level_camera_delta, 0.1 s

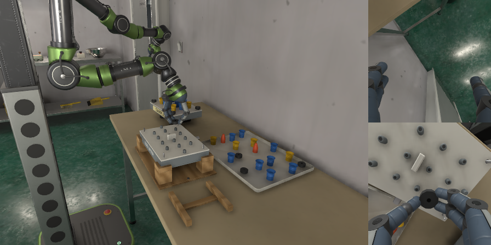R -34 377 932, -3 100 2, -89 -4 45, 19, tips 0 -21 145, 12 17 147, -12 13 146. L -203 293 1728, -1 100 0, -98 -1 18, 126, tips 0 75 145, 12 -74 147, -12 -74 147. Base. Camera 535, 0 38 92, 100 -1 0

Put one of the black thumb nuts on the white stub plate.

R415491512500452500485t500511496i500489496m500492497 L500500500 B500500500
